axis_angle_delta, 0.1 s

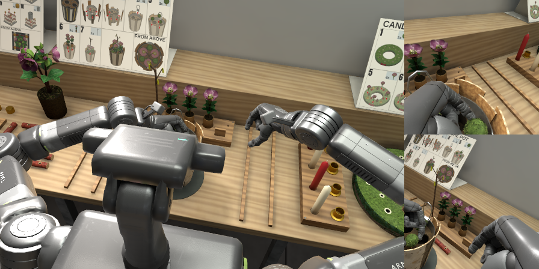R 417 -144 1176, 4 40 -92, 95 28 17, 22, tips 15 21 125, 15 73 126, 7 43 74, -10 40 66, -22 39 60. L 455 33 1044, -21 -61 -76, -97 25 7, 17, tips 16 -24 124, 15 -67 125, 6 -45 63, -10 -43 56, -22 -41 51. Base. Camera -194 -88 1796, 68 8 -73, 17 -98 6

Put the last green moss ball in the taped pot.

right position: 0.0 0.0 0.0; gripper: 2.2; thumb: 0.0 0.0 0.0; index: 0.0 0.0 0.0; middle: 0.0 0.0 0.0; ring: 0.0 0.0 0.0; little: 0.0 0.0 0.0
left position: 0.0 0.0 -0.1; gripper: 0.2; thumb: 0.1 -1.0 -0.2; index: 0.1 0.9 -0.2; middle: 0.0 0.1 0.1; ring: 0.0 0.0 0.0; little: 0.1 0.1 0.0
base: 0.0 0.0 0.0
